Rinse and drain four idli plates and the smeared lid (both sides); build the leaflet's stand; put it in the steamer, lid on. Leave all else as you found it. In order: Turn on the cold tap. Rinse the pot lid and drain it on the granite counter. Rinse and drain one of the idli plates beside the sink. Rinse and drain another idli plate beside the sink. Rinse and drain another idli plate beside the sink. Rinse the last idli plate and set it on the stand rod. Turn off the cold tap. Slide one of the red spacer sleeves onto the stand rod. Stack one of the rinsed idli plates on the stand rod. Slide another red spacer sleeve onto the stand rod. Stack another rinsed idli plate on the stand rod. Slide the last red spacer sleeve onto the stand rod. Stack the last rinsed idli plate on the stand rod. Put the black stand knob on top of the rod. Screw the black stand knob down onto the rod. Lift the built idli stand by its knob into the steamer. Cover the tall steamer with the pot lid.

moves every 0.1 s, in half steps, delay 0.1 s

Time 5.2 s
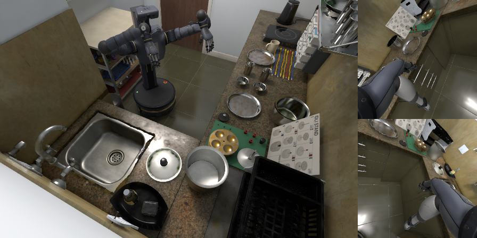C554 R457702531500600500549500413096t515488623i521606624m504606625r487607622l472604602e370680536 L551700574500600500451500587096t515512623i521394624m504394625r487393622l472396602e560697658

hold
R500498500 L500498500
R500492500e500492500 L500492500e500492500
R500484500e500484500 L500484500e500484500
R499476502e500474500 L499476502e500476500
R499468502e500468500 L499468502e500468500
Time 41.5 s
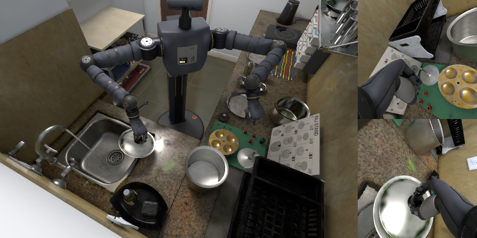C554 R442722380466591478576514437031t515527624i524571625m506574625r490543556l478542551e380649451 L596693387500600499465500594000t521456580i517453624m506456575r490460566l478461560e638640474

R438496534502474528500
R444500530502474528500
R446502528502472528500t501526491
R448504528502472528500
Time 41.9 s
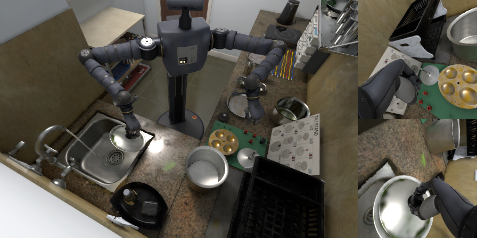C554 R429721386453583471583531453031t515527624i524571625m506574625r490543556l478542551e376647461 L596693387500600499465500594000t521456580i517453624m506456575r490460566l478461560e638640474

R450504526502472528500
R454506523504472528500
R455506521506472526500
R457508519508472526500
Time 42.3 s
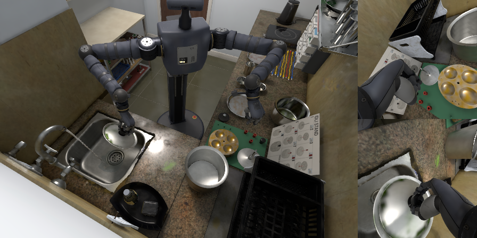C554 R418722391444574462583548472031t515527624i524571625m506574625r490543556l478542551e375645468 L596693387500600499465500594000t521456580i517453624m506456575r490460566l478461560e638640474

R459508517508472526500e497500516
R463510515508472526500
R465510513508472526500
R465510513510472525500
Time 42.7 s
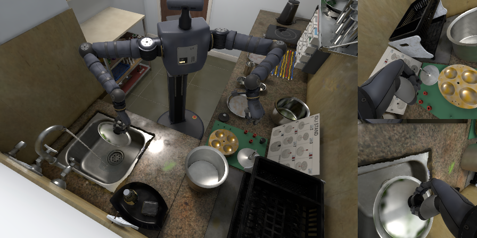C554 R409724394440565454576565492031t515527624i524571625m506574625r490543556l478542551e375644470 L596693387500600499465500594000t521456580i517453624m506456575r490460566l478461560e638640474

R467510510512474525500
R469510510512474525500
R471510508512472523500
R468510506514472523500
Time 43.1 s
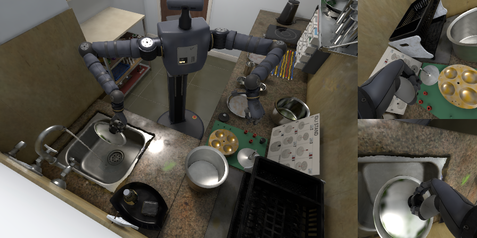C554 R402727395439558447562577513031t515527624i524571625m506574625r490543556l478542551e375643470 L596693387500600499465500594000t521456580i517453624m506456575r490460566l478461560e638640474

R470510506514474525500
R472510506516474525500
R474510504516474523500
R474510502516474523500
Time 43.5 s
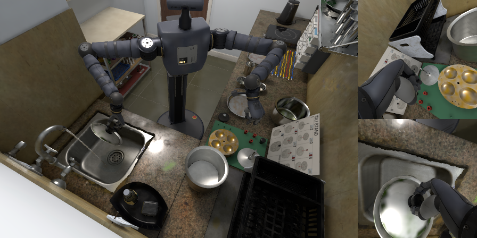C554 R396729396440554441544584533031t514527624i524571625m506575625r490543556l478542551e375643468 L596693387500600499465500594000t521456580i517453624m506456575r490460566l478461560e638640474

R474510502514474525500
R474510502514474525500
R474510502516476525500
R476510500516476525500
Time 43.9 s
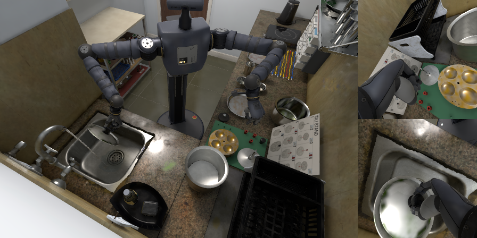C554 R390731396442550436520585548031t514527624i524571625m506575625r490543556l478542551e376644465 L596693387500600499465500594000t521456580i517453624m506456575r490460566l478461560e638640474

R474510500516474523500
R474510500516474523500
R476510500514474525500
R476510500514474525500t504525491
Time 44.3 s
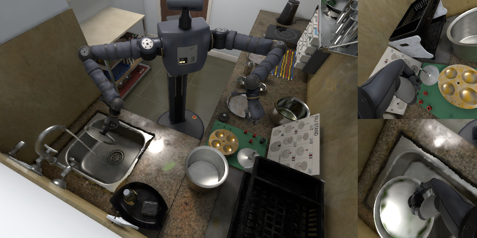C554 R385734396447548430495580559031t514527624i524571625m506575625r490543556l478542551e376645462 L596693387500600499465500594000t521456580i517453624m506456575r490460566l478461560e638640474

R474510500514474523500
R474510498514472523500
R476508498514472523500
R476508498514474523500
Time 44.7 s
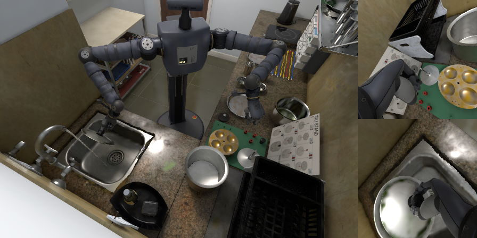C554 R380736395453547425469571564031t515527624i524571625m506575625r490543556l478542551e377646461 L596693387500600499465500594000t521456580i517453624m506456575r490460566l478461560e638640474

R476508500514476523500
R484504499507484516500
hold
R502498502500500500500
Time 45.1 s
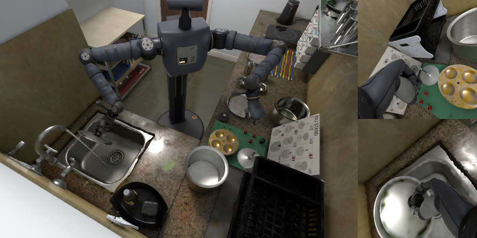C554 R376737394458547422454562563031t515527624i524571625m506575625r490543556l478542551e377647460 L596693387500600499465500594000t521456580i517453624m506456575r490460566l478461560e638640474

R502498502
hold
hold
hold
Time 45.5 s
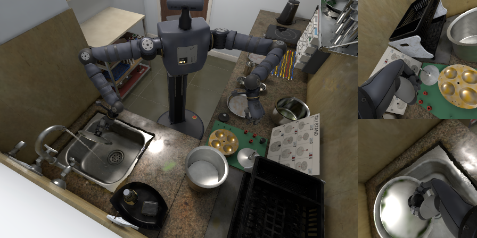C554 R377737395457547423454562563031t515527624i524571625m506575625r490543556l478542551e377647460 L596693387500600499465500594000t521456580i517453624m506456575r490460566l478461560e638640474

R491504485
R484510469
R479514461
R479514461
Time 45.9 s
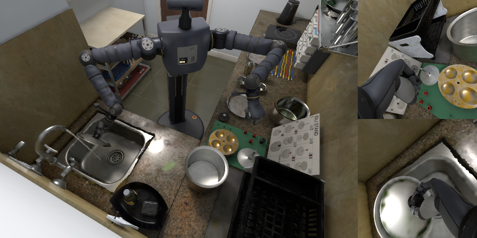C554 R374739389457547423454562563031t515527624i524571625m506575625r490543556l478542551e378649457 L596693387500600499465500594000t521456580i517453624m506456575r490460566l478461560e638640474

R479512463
R481510465
R486508471
R490504477498500498500
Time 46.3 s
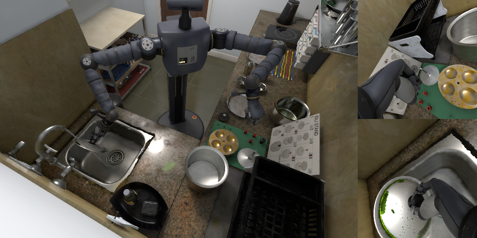C554 R370742382457547423454562563031t515527624i524571625m506575625r490543556l478542551e379652453 L596693387500600499465500594000t521456580i517453624m506456575r490460566l478461560e638640474

R495502486498502496500
R500502494498502496500
R504500498498502496500t502525492m501488496
R506498500498502494500
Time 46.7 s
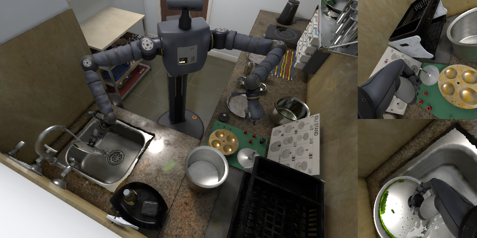C554 R369743379458547423457565563031t515527624i524571625m506574625r490543556l478542551e380652452 L596693387500600499465500594000t521456580i517453624m506456575r490460566l478461560e638640474

R508498501496504494500
R508498501496504496500
R506498502498502496500
R506498500498502494500
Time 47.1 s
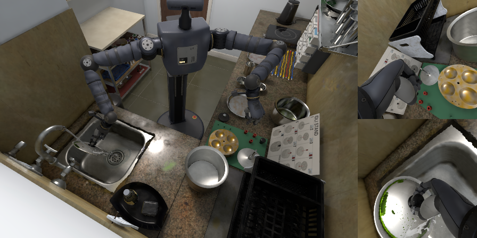C554 R371742379458547422461568562031t514527624i524571625m507574624r490543556l478542551e379652452 L596693387500600499465500594000t521456580i517453624m506456575r490460566l478461560e638640474

R506498500498504494500
R506498500496504496500
R506498500496504494500
R508500499496504494500
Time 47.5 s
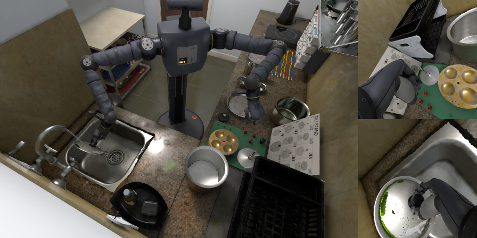C554 R372742379457547423465571562031t514527624i524571625m507574624r490543556l478542551e379652453 L596693387500600499465500594000t521456580i517453624m506456575r490460566l478461560e638640474

R508498499495504492500t504525491
R510500501495504492500t504528490i498484496m499487497
R508498501495504492500
R508498499495504490500
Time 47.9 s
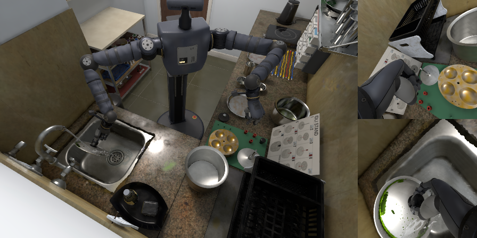C554 R374743379458547422471574561031t514527624i524571625m506575625r490543556l478542551e379651453 L596693387500600499465500594000t521456580i517453624m506456575r490460566l478461560e638640474

R508498497495506490500
R510500499495506490500
R510500499493506488500
R510498499493506488500
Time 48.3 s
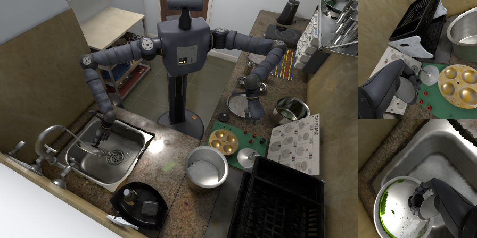C554 R375743379458547422480579559031t514527624i524571625m506575625r490543556l478542551e379651454 L596693387500600499465500594000t521456580i517453624m506456575r490460566l478461560e638640474

R510498499493508488500
R510498499493508488500
R510498497493508488500
R510498497493506488500
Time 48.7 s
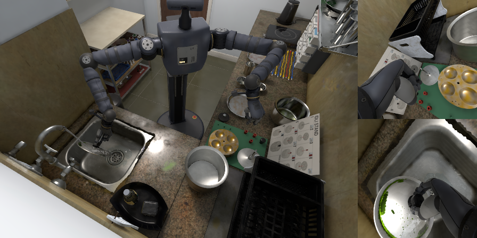C554 R377743378457547423490582556031t514527624i524571625m506575625r490543556l478542551e378650455 L596693387500600499465500594000t521456580i517453624m506456575r490460566l478461560e638640474

R512498497493506488500
R512500497493506488500
R512500497493506490500
R510498497495506490500
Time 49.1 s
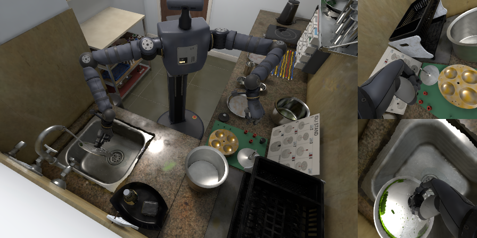C554 R380743378458547422500586552031t514527624i524571625m506575625r490543556l478542551e378650455 L596693387500600499465500594000t521456580i517453624m506456575r490460566l478461560e638640474

R512498495495506490500
R512498495493506490500
R512500495493504492500
R512500495495504492500
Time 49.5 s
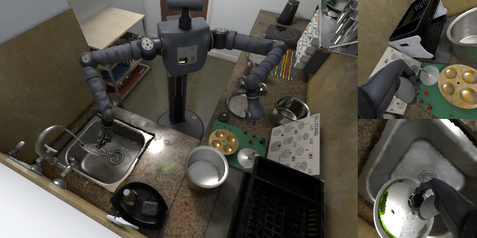C554 R382743376457547422508587548031t514527624i524571625m506575625r490543556l478542551e378649455 L596693387500600499465500594000t521456580i517453624m506456575r490460566l478461560e638640474

R512500495495504492500
R512498495495504492500
R512498495495504492500
R512498495495504492500
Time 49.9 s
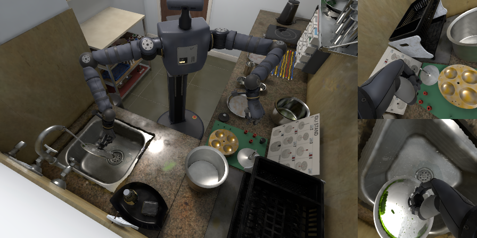C554 R384743375458547422514588545031t514527624i524571625m506575625r490543556l478542551e378650455 L596693387500600499465500594000t521456580i517453624m506456575r490460566l478461560e638640474

R508498497498504494500
hold
hold
hold
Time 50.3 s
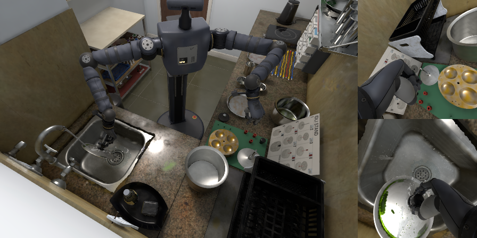C554 R385743375458547423517588544031t514527624i524571625m506575625r490543556l478542551e378650455 L596693387500600499465500594000t521456580i517453624m506456575r490460566l478461560e638640474

R506500498498502498500
R510500495496504494500
R512498495495504492500
R512498495495506490500
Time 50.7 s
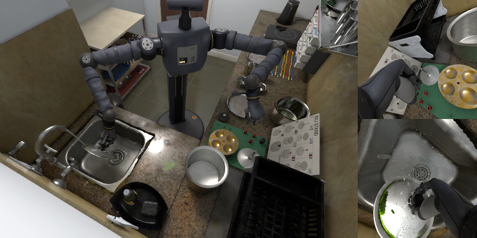C554 R387743374458547423521588542031t514527624i524571625m506575625r490543556l478542551e378650455 L596693387500600499465500594000t521456580i517453624m506456575r490460566l478461560e638640474

R512498495493506490500
R510498495493506490500
R510498495495504490500
R510498495495506490500
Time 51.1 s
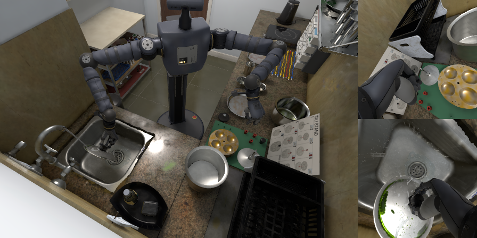C554 R389743373458547423529588538031t515527624i524571625m506575625r490543556l478542551e378650455 L596693387500600499465500594000t521456580i517453624m506456575r490460566l478461560e638640474

R510500493493506490500
R508500495493506490500
R508500495493506488500
R508498495493508488500
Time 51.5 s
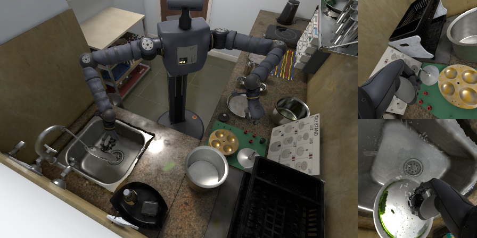C554 R391743371458547423538587532031t515527624i524571625m506575625r490543556l478542551e378650455 L596693387500600499465500594000t521456580i517453624m506456575r490460566l478461560e638640474

R508498495493508488500
R506498496493506488500
R506500496493506486500
R506500496493508486500
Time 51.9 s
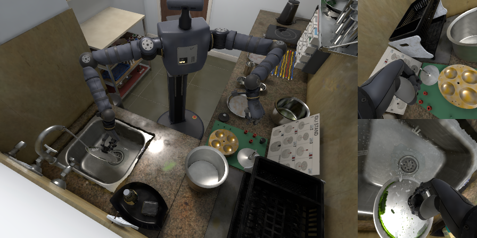C554 R392743370458547422547584526031t515527624i524571625m506575625r490543556l478542551e378649455 L596693387500600499465500594000t521456580i517453624m506456575r490460566l478461560e638640474

R506500496493508488500
R506498496493508488500
R508498495493506488500
R506498496493506488500
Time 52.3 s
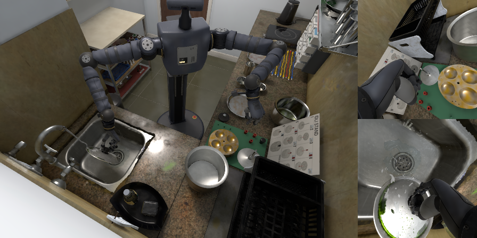C554 R394743369458547423556581519031t515527624i524571625m506574625r490543556l478542551e378649455 L596693387500600499465500594000t521456580i517453624m506456575r490460566l478461560e638640474

R506500496493508488500
R506500496493508488500
R506500496493506488500
R504498498493506490500
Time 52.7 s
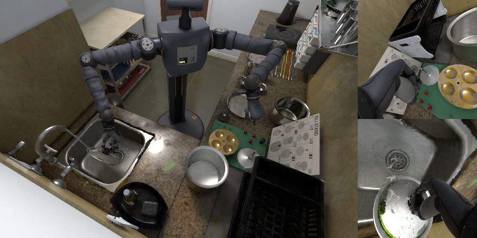C554 R395744368458547423564576512031t515527624i524571625m506574625r490543556l478542551e378649456 L596693387500600499465500594000t521456580i517453624m506456575r490460566l478461560e638640474

R504498498493506490500
R506498498493506490500
R504498496495506490500
R504498496495504490500
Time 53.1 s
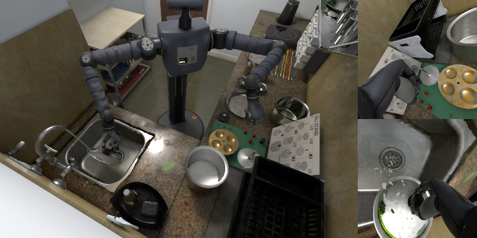C554 R395743367458547423570572505031t515527624i524571625m506574625r490543556l478542551e378649456 L596693387500600499465500594000t521456580i517453624m506456575r490460566l478461560e638640474

R504500498493504490500
R504500498493506492500
R504498498495506492500
R504498496495506490500
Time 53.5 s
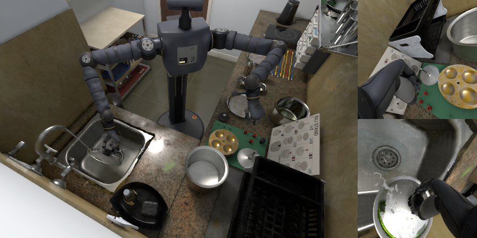C554 R396744366458547422574567500031t515527624i524571625m506574625r490543556l478542551e378649456 L596693387500600499465500594000t521456580i517453624m506456575r490460566l478461560e638640474

R502498496493506490500
R504500498493506490500
R504500498495506492500
R504498496495504492500
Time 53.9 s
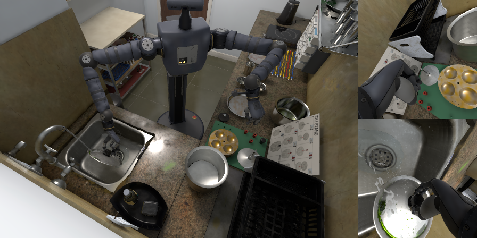C554 R397744366457547423579562494031t515527624i524571625m506574625r490543556l478542551e378650456 L596693387500600499465500594000t521456580i517453624m506456575r490460566l478461560e638640474

R504498496495504490500
R506498498495506490500
R504498498493506492500
R504498498493506490500
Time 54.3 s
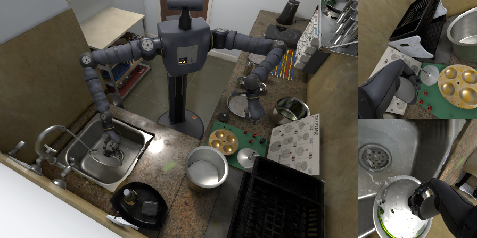C554 R398744365457547422582556489031t515527624i524571625m506574625r490543556l478542551e378650455 L596693387500600499465500594000t521456580i517453624m506456575r490460566l478461560e638640474

R504498498495506490500
R504498498495504492500
R504500498496502494500
hold
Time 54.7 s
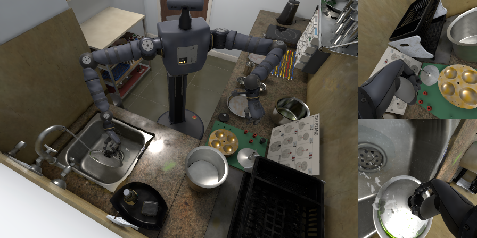C554 R398744364458547422585551484031t515527624i524571625m506574625r490543556l478542551e378650455 L596693387500600499465500594000t521456580i517453624m506456575r490460566l478461560e638640474

hold
hold
hold
hold
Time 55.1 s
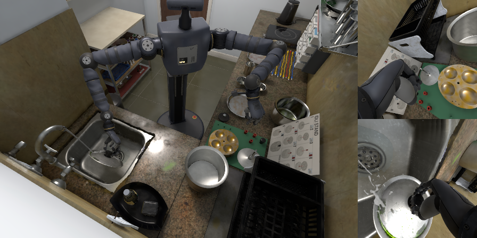C554 R398744364458547422585550484031t515527624i524571625m506574625r490543556l478542551e378650455 L596693387500600499465500594000t521456580i517453624m506456575r490460566l478461560e638640474

hold
hold
hold
hold
